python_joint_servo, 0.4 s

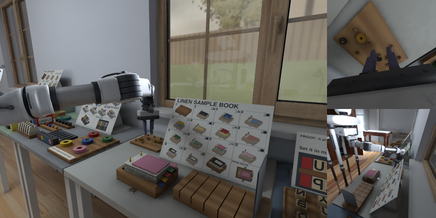R joints 28 97 -102 69 -79 88 -29, 849 54 70, -9 -6 -99, -93 36 6, 26. Torso joints 605. Base. Camera 222 -593 392, 74 64 -21, 65 -76 -1
arm.servo_j([0.481, 1.688, -1.779, 1.208, -1.374, 1.529, -0.503])
arm.gripper.move(0.026)
torso.move(0.605)
base.move(0.000, 0.000, 0.000)

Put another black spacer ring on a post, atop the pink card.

arm.servo_j([0.260, 1.643, -1.818, 0.905, -1.393, 1.573, -0.510])
